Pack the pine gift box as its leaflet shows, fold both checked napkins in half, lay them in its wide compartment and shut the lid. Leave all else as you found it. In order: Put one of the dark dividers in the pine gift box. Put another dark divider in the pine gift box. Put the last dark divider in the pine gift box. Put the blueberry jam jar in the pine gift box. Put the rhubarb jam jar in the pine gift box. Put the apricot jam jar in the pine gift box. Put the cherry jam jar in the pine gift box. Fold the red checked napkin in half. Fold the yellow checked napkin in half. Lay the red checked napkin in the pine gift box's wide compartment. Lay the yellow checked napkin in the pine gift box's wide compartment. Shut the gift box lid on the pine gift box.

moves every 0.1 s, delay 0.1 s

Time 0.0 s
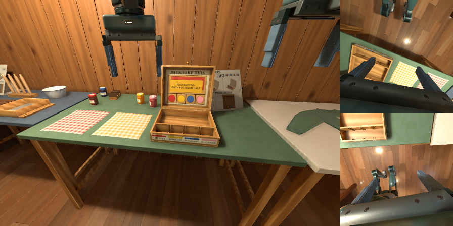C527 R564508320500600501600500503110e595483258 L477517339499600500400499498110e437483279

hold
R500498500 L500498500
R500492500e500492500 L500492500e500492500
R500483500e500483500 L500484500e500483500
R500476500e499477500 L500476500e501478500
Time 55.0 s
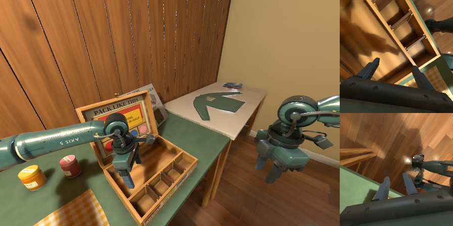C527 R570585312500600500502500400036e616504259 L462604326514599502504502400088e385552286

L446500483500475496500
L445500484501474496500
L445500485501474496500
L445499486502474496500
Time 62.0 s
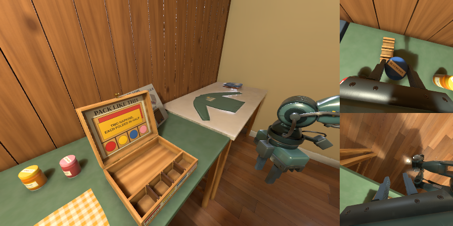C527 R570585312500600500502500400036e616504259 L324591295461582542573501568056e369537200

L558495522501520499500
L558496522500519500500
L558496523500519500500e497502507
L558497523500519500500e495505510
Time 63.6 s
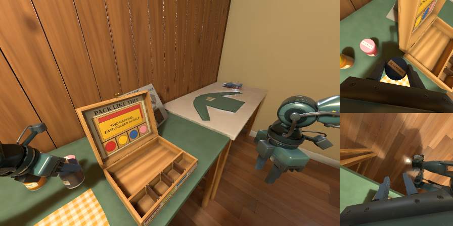C527 R570586312500600500502500400036e615504259 L421589326518582555595500469056e363547241

L559497512500517500500e510508552
L559497510501517500500
L559497510501517500500
L559498509500516499500
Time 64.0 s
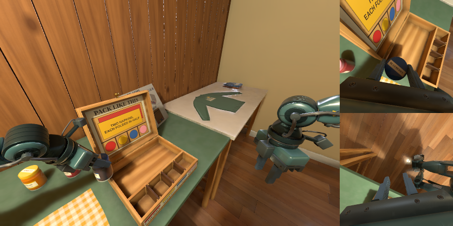C527 R570585312500600500502500400036e615503259 L446588330530582549585500447056e369550263

L558497509500516500500
L559496508500516500500
L559497508500516500500e534502545
L559499507500515499500e538500542
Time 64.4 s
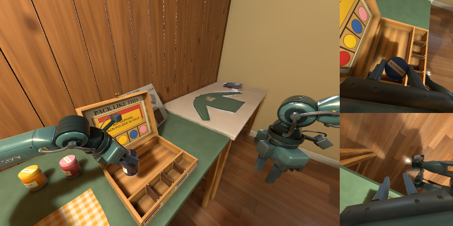C527 R570585312500600500502500400036e615503259 L471587334541582540570500429056e382553283

L558500507501515499500
L557503506501515499500
L553506506500514500500
L543510505500511500500
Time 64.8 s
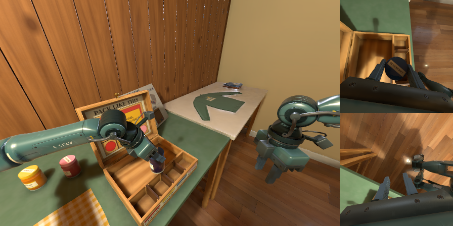C527 R570585312500600500502500400036e615503259 L495588336549582530553500415056e399554297

L531512503500508500500
L516508501
hold
hold
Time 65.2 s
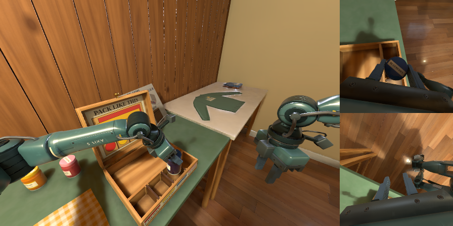C527 R570585312500600500502500400036e615503259 L506592337551582525544500410056e406556301

hold
hold
L498510501
L497521501
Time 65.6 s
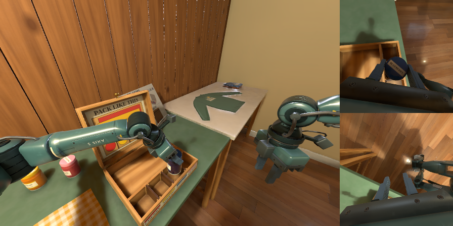C527 R570585312500600500502500400036e615503259 L506592337551582525545500410056e406557300

L498530501
L499529500
L500525500
L500518500500500500518
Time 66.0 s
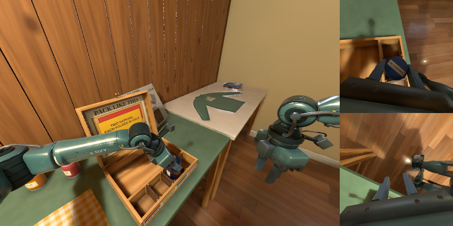C527 R570585312500600500502500400036e615503259 L506604337551582525545500410056e406563299

L500509500
hold
hold
hold
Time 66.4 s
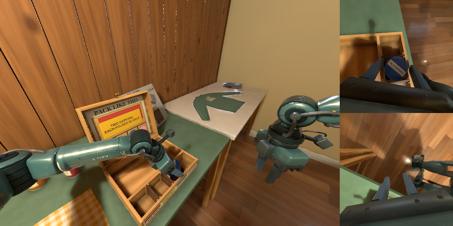C527 R570585312500600500502500400036e615504259 L506607338551582525545500410074e406564299

hold
L500488500e499491502
L497475500500500500514e496484502
L482470499500499500500
L464475497499498501500
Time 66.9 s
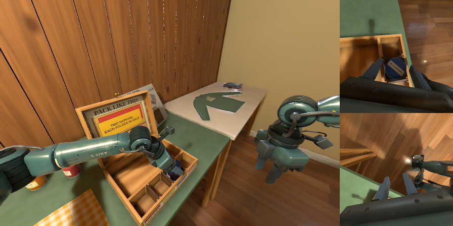C527 R570585312500600500502500400036e615503259 L504601338551582526545500411081e403559299

L450485496499497502500
L443493495499496502500
L441498493498495502500
L441500490498495503500
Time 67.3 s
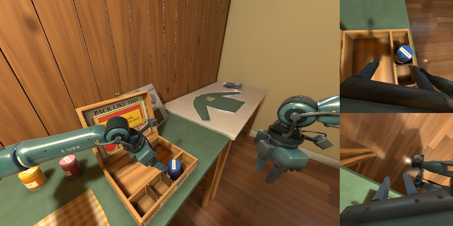C527 R570586312500600500502500400036e615504259 L483595336548583527549500413088e387556287

L443501486498494503500
L444500483498493503500
L445499480497491503500
L445498479497489504500
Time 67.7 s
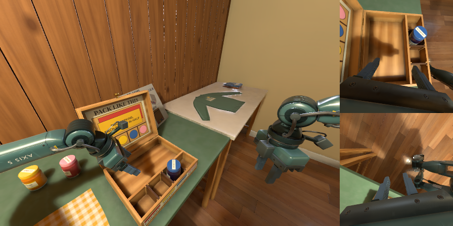C527 R570585312500600500502500400036e616504259 L462595331543586529556500417088e376554274

L445497481496485504500
L445497486496482504500
L446499494496481503500
L446500502496481503500
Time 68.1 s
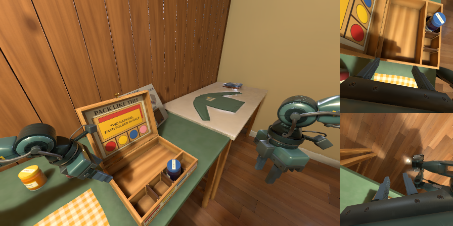C527 R570585312500600500502500400036e616504259 L436594324530589533574500433088e365549251

L445502510496481503500
L445503515496481503500
L445503520496481503500
L447503525496482502500
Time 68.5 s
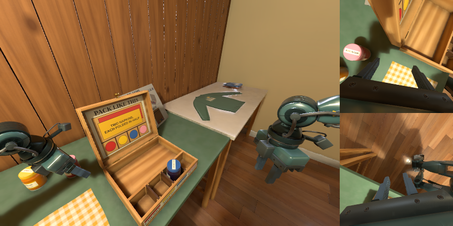C527 R570585312500600500502500400036e616504259 L414595329518592534589499455088e364548246

L453503531497482502500e502500515
L461502534498483501500e505500522
L471500532499485501500
L480500526500489501500
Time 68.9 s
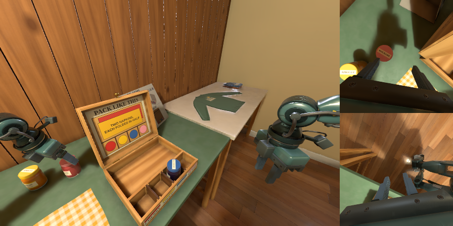C527 R570585312500600500502500400036e615503259 L395596342508594533598499479088e365548253

L490500516500493501500
hold
hold
hold
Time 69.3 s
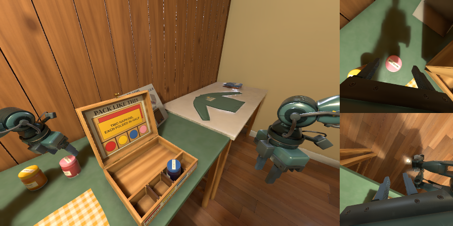C527 R570585312500600500502500400036e615504259 L392596347504594533599500487088e367549257

L498509501
L496518502
L496525502
L497525502
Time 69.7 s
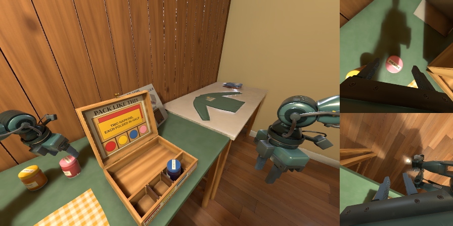C527 R570585312500600500502500400036e615504259 L391599348504594534599500487088e367550257

L499523501
L500518500
L500511500
L500504500
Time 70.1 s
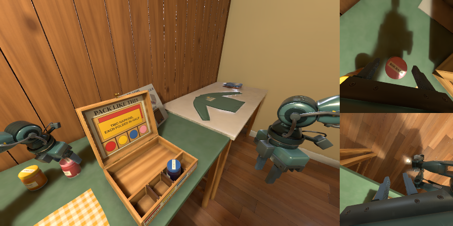C527 R570585312500600500502500400036e615504259 L390609348504594534599500487088e367552257

hold
L500499500500500500460
L500499500500500500460
L500500500500500500460
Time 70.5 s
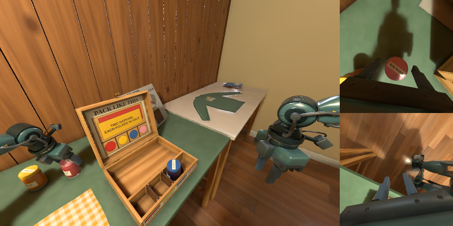C527 R570585312500600500502500400036e615504259 L390610348504594534599500487077e367552257

L500500500500500500460
L500500500500500500460
L500500500500500500460
L500500500500500500490
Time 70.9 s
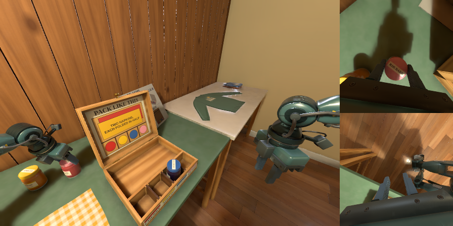C527 R570585312500600500502500400036e616504259 L390610348505594534599500487056e367552257

L500500500500500500490
L500500500500500500490
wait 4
L499486501
L499471503
L501455505501501500500
L504447504
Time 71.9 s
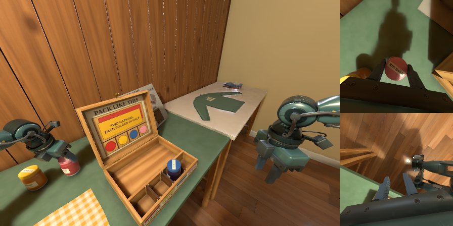C527 R570585312500600500502500400036e616504259 L390602349505594533599500487056e367550258

L510445497500503500500
L517448488500505500500e499486499
L525455478500507500500e497487493
L530461472501507500500
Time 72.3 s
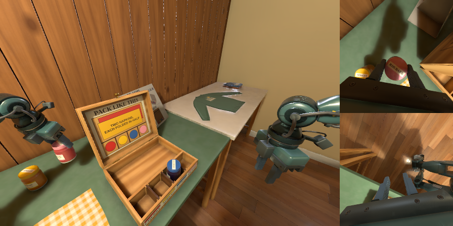C527 R570586312500600500502500400036e616504259 L394584347506594533599500483056e367547258

L536470469500509500500
L540474470500510499500
L546480475499511499500
L551485483500511500500
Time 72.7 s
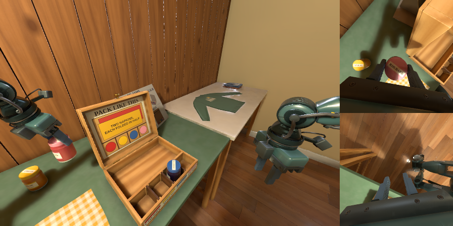C527 R570586312500600500502500400036e616504259 L410569333511594533595500469056e366543256

L554493496500512500500e511495528
L554499509500512500500e516496537
L551506521500511499500e521498542
L547510529500509499500e525499543
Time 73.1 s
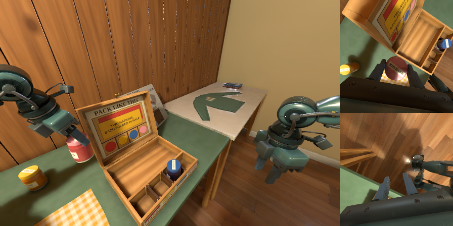C527 R570585312500600500502500400036e616503259 L432566333515594530589500454056e373541270

L543513533500508500500
L541515535500508500500
L540516536501508500500
L540517536501509500500
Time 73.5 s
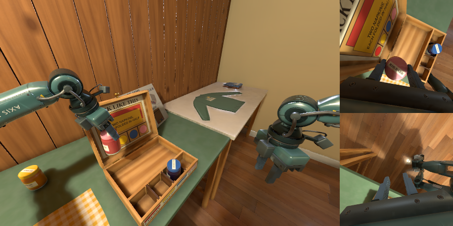C527 R570585312500600500502500400036e615503259 L450572346519594528582500443056e385542287

L543516534501509500500
L545516530500509500500
L548516525500510499500
L549515520501511499500
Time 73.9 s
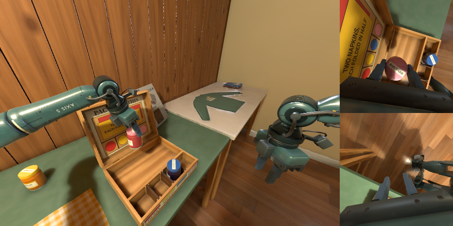C527 R570585312500600500502500400036e615503259 L469579359522594525574500433056e402545299

L552512510501512500500
L554510500500512500500
L555508490500512500500
L553508483501512499500
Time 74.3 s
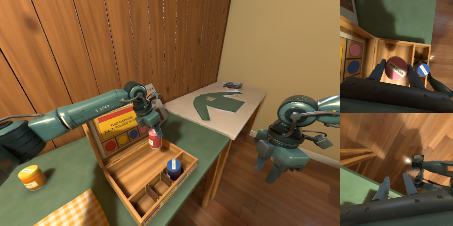C527 R570585312500600500502500400036e615503259 L491584362527594521562500421056e418546306

L550509478501512499500
L545512476500511500500
L535513479500509500500
L524514484500506500500
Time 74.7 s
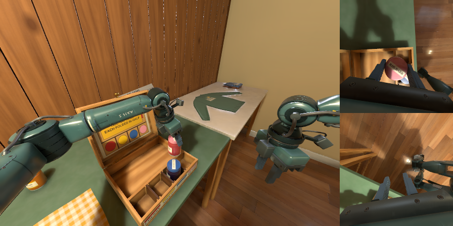C527 R570585312500600500502500400036e615503259 L511589352530594517548500412056e429549308

L511508491
L504502496
hold
hold
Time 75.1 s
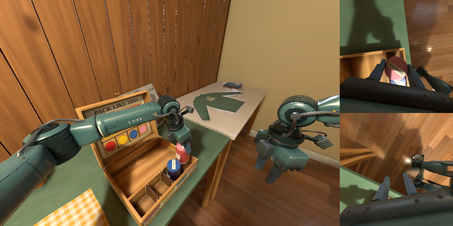C527 R570585312500600500502500400036e615503259 L515592349530594516545500411056e430550308

L505504504
L509510507
L508518505
L503523502
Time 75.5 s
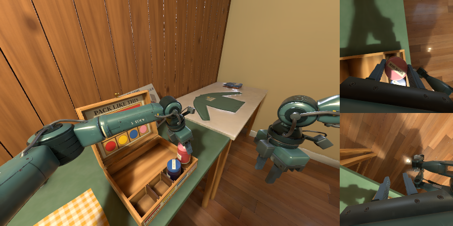C527 R570585312500600500502500400036e615503259 L518595351531594515545500411056e433552309

L500526500
L499525499
L499520499
L500514500500500500519
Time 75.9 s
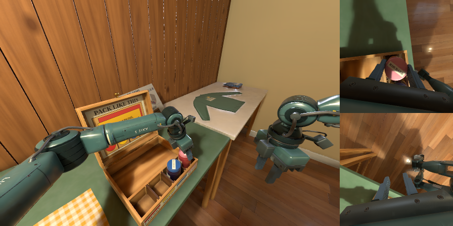C527 R570585312500600500502500400036e615503259 L518606351530594515545500411056e433557308

hold
hold
L500501499
hold
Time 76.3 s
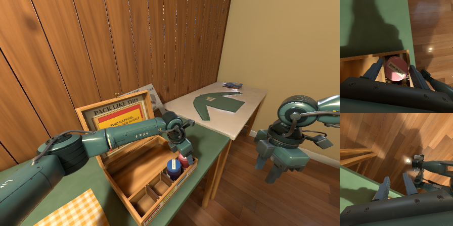C527 R570585312500600500502500400036e615503259 L518608351531594516545500411075e434558308

hold
hold
L499488500
L497476500500500500514
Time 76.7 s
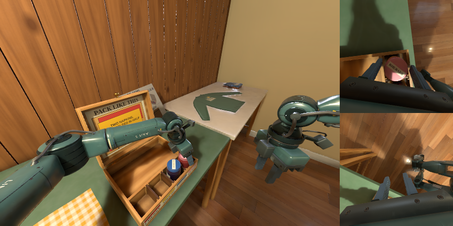C527 R570585312500600500502500400036e615503259 L518608351531594516545500411075e434558308

L485469498499499501500
L470472495499497502500
L456478493499496502500
L449486490498495502500
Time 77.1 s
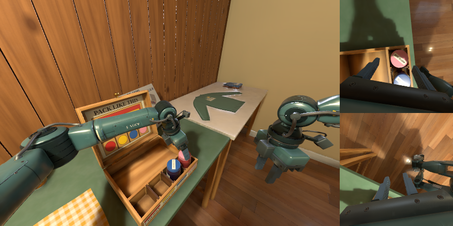C527 R570585312500600500502500400036e615504259 L507595349528595516548500412089e424552307

L446492488497495503500
L445494486497495504500
L446493484498496503500
L447492482498496503500
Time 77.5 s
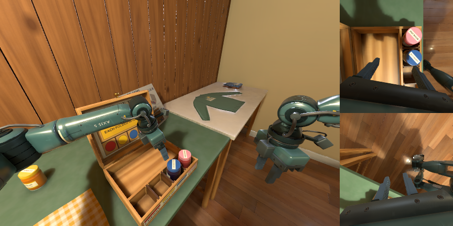C527 R570585312500600500502500400036e616504259 L484592344523596515554500416089e405550301

L448491481497496503500
L449490480497496503500
L449489478497496503500e462489470
L449488477498496503500e464490467
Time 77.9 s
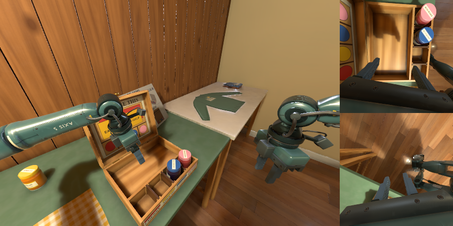C527 R570585312500600500502500400036e616503259 L463588336519597513559500419089e389547290

L449488476497495503500
L450489477497495503500
L449491478497494503500
L448493479497492504500
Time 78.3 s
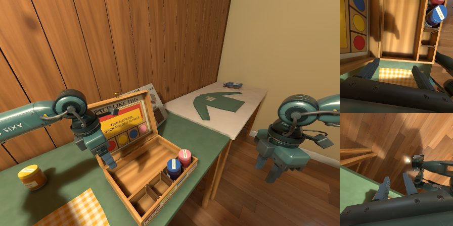C527 R570585312500600500502500400036e616503259 L441583327514598512565500424089e375544275

L447495480497491503500
L447497483497490503500
L445500488496488503500
L445503493496486503500
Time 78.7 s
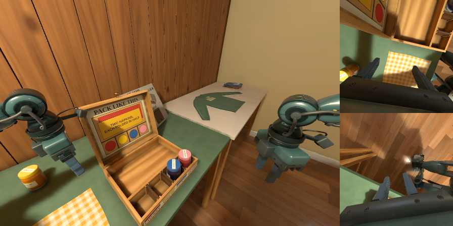C527 R570585312500600500502500400036e616503259 L419581320508599509575500434089e367544259

L445507498496485503500
L445510503496485503500e496499482
L446513509496484503500e497499490
L447515513497484502500e499501497
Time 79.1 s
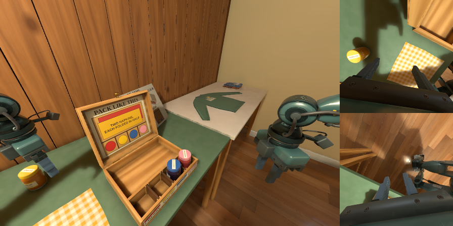C527 R570585313500600500502500400036e616504259 L396586321503600504588499453089e365545251

L449516516497484502500e500503503
L450516517498484502500e502502508
L453515517498485502500
L457514516499486501500
